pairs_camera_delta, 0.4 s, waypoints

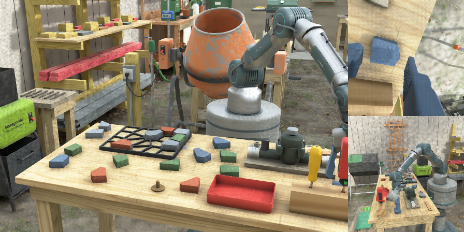R 557 178 1184, 19 94 27, 94 -9 -33, 71. Base. Camera 625, -1 -95 -33

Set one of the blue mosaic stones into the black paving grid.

position x=-2 y=+11 z=+3 rotation rx=+0.0 ry=+0.2 rz=+0.1 | base forward=+0 left=+0 turn_left=+0.0
